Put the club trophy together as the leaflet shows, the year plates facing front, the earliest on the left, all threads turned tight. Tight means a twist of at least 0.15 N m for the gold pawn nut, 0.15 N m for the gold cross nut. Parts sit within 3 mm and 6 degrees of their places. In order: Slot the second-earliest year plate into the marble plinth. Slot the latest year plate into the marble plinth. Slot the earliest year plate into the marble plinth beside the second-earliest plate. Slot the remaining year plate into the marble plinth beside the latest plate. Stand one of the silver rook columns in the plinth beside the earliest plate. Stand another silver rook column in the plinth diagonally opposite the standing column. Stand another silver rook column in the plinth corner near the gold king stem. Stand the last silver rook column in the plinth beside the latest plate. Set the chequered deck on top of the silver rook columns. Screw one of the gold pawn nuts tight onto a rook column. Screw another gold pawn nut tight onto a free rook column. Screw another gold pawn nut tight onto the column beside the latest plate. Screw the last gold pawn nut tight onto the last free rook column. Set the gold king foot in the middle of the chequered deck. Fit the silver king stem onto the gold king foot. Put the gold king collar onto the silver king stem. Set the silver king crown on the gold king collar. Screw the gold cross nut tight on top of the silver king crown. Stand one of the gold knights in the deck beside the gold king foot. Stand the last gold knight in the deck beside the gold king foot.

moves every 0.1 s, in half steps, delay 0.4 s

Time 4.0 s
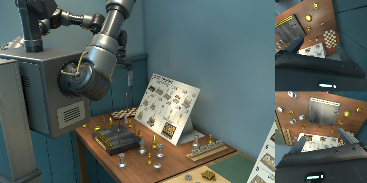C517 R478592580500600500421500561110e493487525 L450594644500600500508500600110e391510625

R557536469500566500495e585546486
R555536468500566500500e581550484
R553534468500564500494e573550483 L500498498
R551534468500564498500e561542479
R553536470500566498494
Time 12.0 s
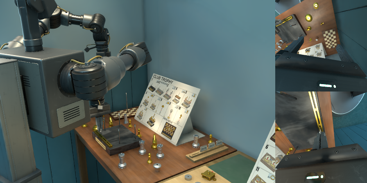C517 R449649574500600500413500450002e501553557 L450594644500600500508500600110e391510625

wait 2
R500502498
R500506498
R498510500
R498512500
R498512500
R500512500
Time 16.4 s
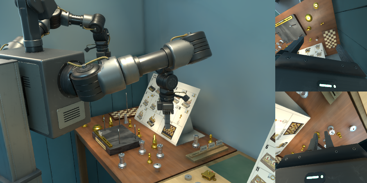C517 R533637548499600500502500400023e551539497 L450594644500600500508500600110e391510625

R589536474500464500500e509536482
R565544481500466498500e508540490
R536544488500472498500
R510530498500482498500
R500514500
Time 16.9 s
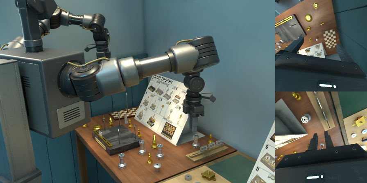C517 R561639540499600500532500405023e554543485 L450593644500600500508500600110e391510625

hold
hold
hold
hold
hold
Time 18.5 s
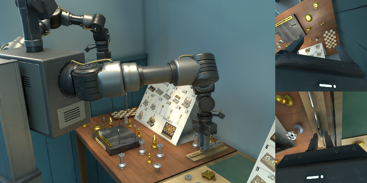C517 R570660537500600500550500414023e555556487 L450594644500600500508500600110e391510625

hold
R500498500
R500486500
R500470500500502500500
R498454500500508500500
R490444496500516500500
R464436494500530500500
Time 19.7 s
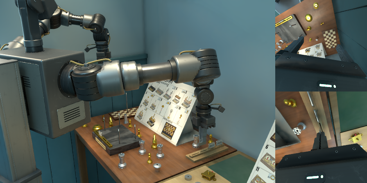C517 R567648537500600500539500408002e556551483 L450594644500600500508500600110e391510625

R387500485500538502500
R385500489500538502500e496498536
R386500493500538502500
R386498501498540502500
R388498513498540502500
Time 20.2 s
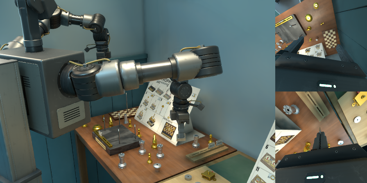C517 R541642532501600500504500400002e556548479 L450594644500600500508500600110e391510625

R389500521498540500500
R393500529500538500500e453494622
R393498535500538502500e441490623
R396498541500540502500
R396498547500540502500
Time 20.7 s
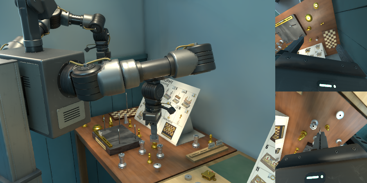C517 R511642532500600500469500405002e553548496 L450593644500600500508500600110e391510625

R398500547500536500500
R400504547500534500500
R406514544500538500500
R416524540500540502500
R445532526502534502500
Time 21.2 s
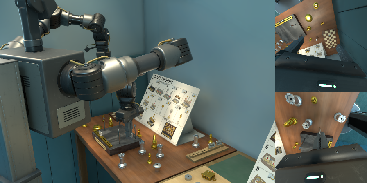C517 R481642543500600500436500423002e532547534 L450594644500600500508500600110e391510625

R473532513502526500500e471526523
R494520502500514500500e486512509
R500506500
R500500500
hold
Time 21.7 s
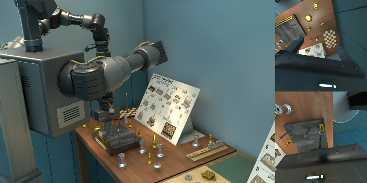C517 R461646552500600500416500445002e517553548 L450594644500600500508500600110e391510625

hold
hold
hold
hold
R502502500
R502506500
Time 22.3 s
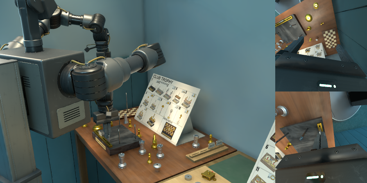C517 R460649553500600500413500451002e515554549 L450594644500600500508500600110e391510625

R502510498502500500500
R502512498
R500512500
R500510500
R500510500
R500512500
R500512500
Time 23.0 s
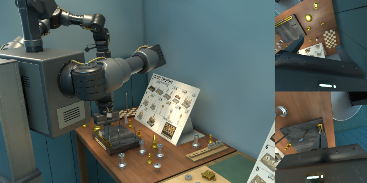C517 R461651553500600501413500450002e515556549 L450594644500600500508500600110e391510625

R500512500
R500508500
hold
hold
hold
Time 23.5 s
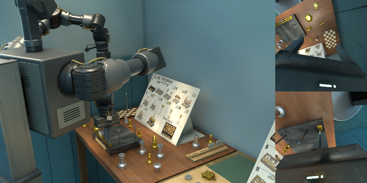C517 R461654553500600501413500450002e515559549 L450593644500600500508500600110e391510625

hold
R502502500500500500515
hold
hold
hold
hold
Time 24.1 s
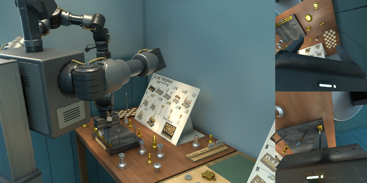C517 R461655553500600501413500450002e515560549 L450594644500600500508500600110e391510625

hold
R498490500
R500474500
R502450500500492500500
R508422500500478500500
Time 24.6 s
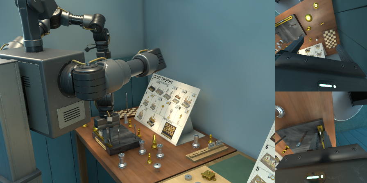C517 R461655553500600501413500450017e516560549 L450594644500600500508500600110e391510625

R528410497500464500500
R556418493500454500500
R584446492498452500503
R604480491498456500500e580478416
R614504491500460500500e580500410
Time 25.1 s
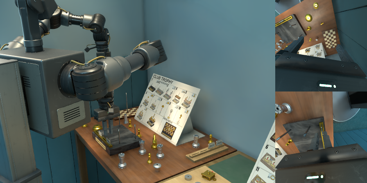C517 R462642553500600501419500442017e516551548 L450594644500600500508500600110e391510625

R612514491500462500500e570514413
R610516491500462498500e564514413
R610516491500462498500e554514415
R612516491500464498500e546512418
R612516491500464500500e539514422
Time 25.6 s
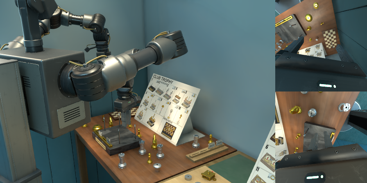C517 R486634551499600500448500415020e535540529 L450594644500600500508500600110e391510625

R612516491502462500500e531510427
R612516491502462498500
R612514493502462498503
R608514493500464498500
R610516491500464498500
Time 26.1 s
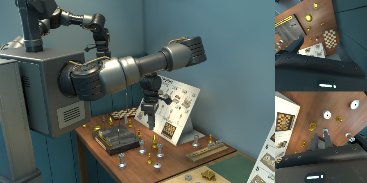C517 R516638548499600500478500402020e549544507 L450593644500600500508500600110e391510625

R610516491500464498500
R610514491500462500500e503502486
R610514493500462500500e502500494
R610514493502464498500
R608516493500464498500e500522510
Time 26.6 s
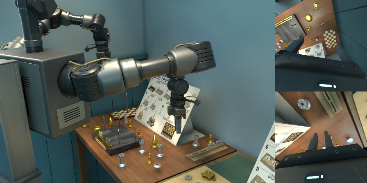C517 R545643546500600500511500401023e553547492 L450593644500600500508500600110e391510625

R590512494500468498500
R564510495500478498500
R536504498500486498500
R514500499
hold
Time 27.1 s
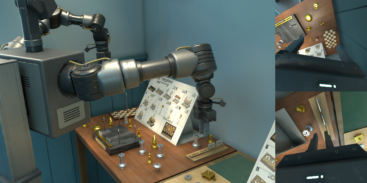C517 R574646544499600500543500410023e554549492 L450594644500600500508500600110e391510625

hold
hold
hold
hold
hold
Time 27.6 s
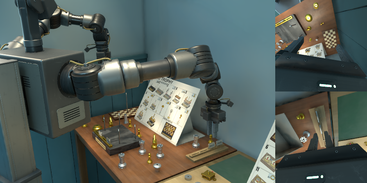C517 R580647543500600500550500414023e553551494 L450594644500600500508500600110e391510625

R498514502
R498532502
R500550500e500542506
R502556500e502550506
R500550500
R498532502
R500512500
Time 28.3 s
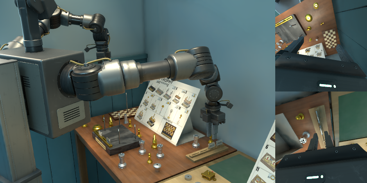C517 R580651543500600500550500414023e553553495 L450593644500600500508500600110e391510625

hold
hold
R500498500500500500477
hold
hold
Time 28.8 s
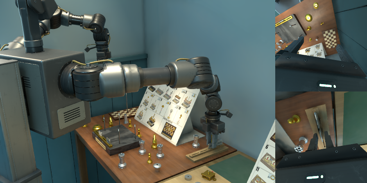C517 R580661543500600500550500414023e553561497 L450593644500600500508500600110e391510625

hold
R498498500
R500486500
R500472500
R500456500502504500500
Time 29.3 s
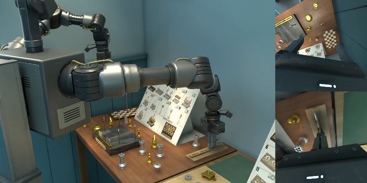C517 R580661543500600500550500414002e553561497 L450594644500600500508500600110e391511625

R496442500500510500500
R486422505500520502500
R470410507500528502500
R445420515500532500500
R419442524498534500500e496458498
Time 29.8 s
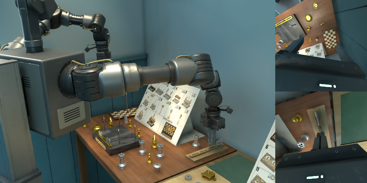C517 R580654543500600501548500413002e554558495 L450594644500600500508500600110e391511625

R403466528498532500500e493462512
R397484531498530502500e491474522
R391494533500528502500e489480529
R393496533500526502500e488484537
R391496531500528502500e486492543
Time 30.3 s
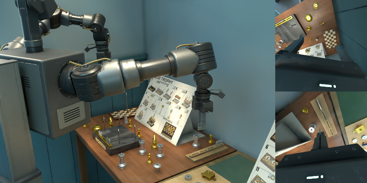C517 R567635547501600501524500403002e554547491 L450593644500600500508500600110e391510625

R391494531500528502500e484498547
R393496531500528500500e477488557
R395496531500528500500e469480565
R393494531500528502500e467484566
R393494531500528502500e465492566
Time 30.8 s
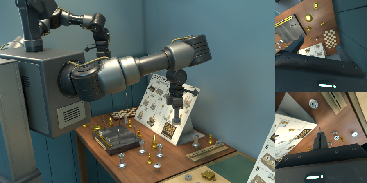C517 R536633556500600500496500400002e550542501 L450594644500600500508500600110e391510625

R395494531500528502500
R393496533500528502500
R393496533500526500500
R393496531500528500500e435486577
R393494531500528500500e429476573
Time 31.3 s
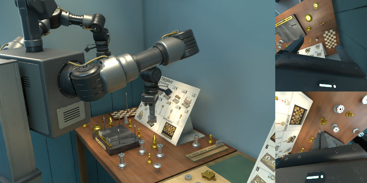C517 R511632564500600500474500404002e543539515 L450594644500600500508500600110e391510625

R395494531500528502500e423482570
R395494531500528502500
R393494531500528500500
R393496531500528500500
R393500531500528500500
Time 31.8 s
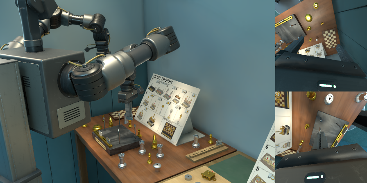C517 R483631572500600500451500413002e528536535 L450594644500600500508500600110e391510625

R401518528500530500500
R409540526500534502500
R435566519502534502500
R461582514502532500500e457566526
R482572507502522500500e477554515
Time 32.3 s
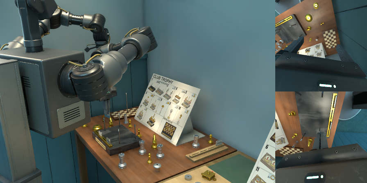C517 R456630581500600500430500429002e507537552 L450594644500600500508500600110e391510625

R494548502502514500500e490532506
R500524498e500516502
hold
hold
hold
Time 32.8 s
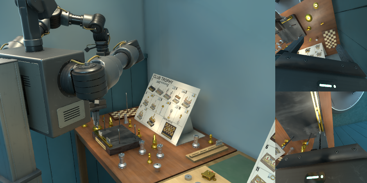C517 R443647585500600500414500449002e492551560 L450594644500600500508500600110e391510625

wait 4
R500502498
R502506498498500500500
R500510496
R500510496
R500510498
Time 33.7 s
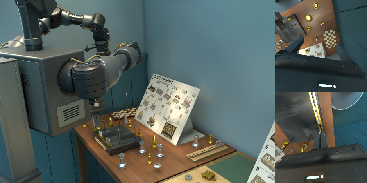C517 R443649584500600501413500451002e492554561 L450594644500600500508500600110e391510626

R500510500
R500510500
R500512500
R500512500
R500510498
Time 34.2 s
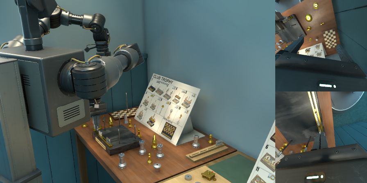C517 R443651584500600500413500451002e492555561 L450594644500600500508500600110e391510626

R500506498
hold
hold
R500500500
hold
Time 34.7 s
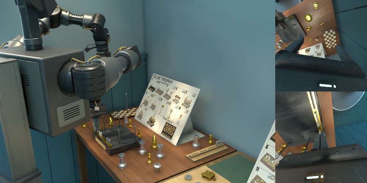C517 R443654584500600500413500451002e492558561 L450594644500600500508500600110e391510626

R500500500500500500515
hold
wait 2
R500492498
R500476498
R508452498500506500500
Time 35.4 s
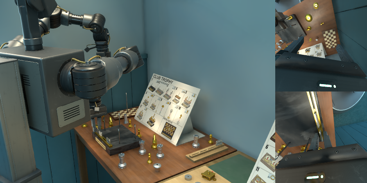C517 R443655584500600500413500451017e492558561 L450594644500600500508500600110e391510626

R516424497500518500500
R540418492500530500500e545434478
R569436483500534500500e559430467
R595460478500534500500e576446457
R605482475500532502500e584474450
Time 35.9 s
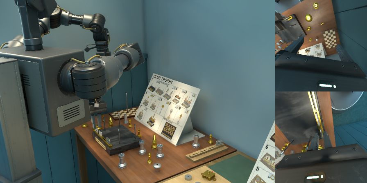C517 R444648583500600500411500453017e493555560 L450594644500600500508500600110e391510626

R609498475498530502503
R611502475498528500500
R609502473500528500500
R605502475500528500500
R607502475500528498500
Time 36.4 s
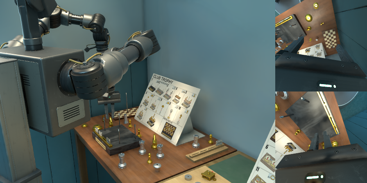C517 R465635579500600500402500481017e510541551 L450594644500600500508500600110e391510626

R607502475500528498500e557494435
R609500475500528500500
R607500475500528500500
R607502475500528500500
R607502473500528500500
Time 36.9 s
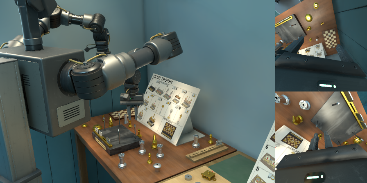C517 R493636572500600500400500507020e531542534 L450594644500600500508500600110e391510626

R607502475500528498500e533500440
R607500475500528498500e526500449
R605500477500528500500e522502453
R605502475500528500500e518506459
R609502475500528498503e516506461
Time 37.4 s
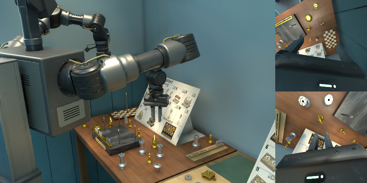C517 R522637565499600500405499532020e544542516 L450593644500600500508500600110e391510626

R607500475500528498500e513508469
R607502475500528500500e509508478
R607502475500528500500e505508488
R609502475500528498500e502510500
R607504475500526498500
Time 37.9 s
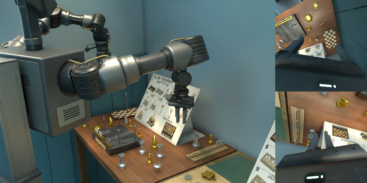C517 R553637558500600500418500558023e550544502 L450594644500600500508500600110e391510626

R601516477500528498500
R591536480500532498500
R567546485500530498500
R536544492500522500500
R512530497500514500500
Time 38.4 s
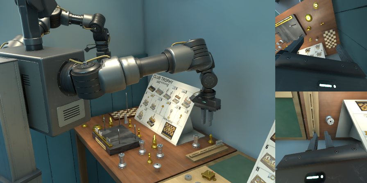C517 R579638552499600500434499575023e551546501 L450593644500600500508500600110e391510626

R500514500
hold
hold
hold
R500500502
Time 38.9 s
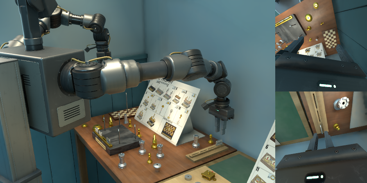C517 R591647549499600500450499587023e549557508 L450594644500600500508500600110e391510626

hold
hold
hold
R500514500
R500532502
R500548502
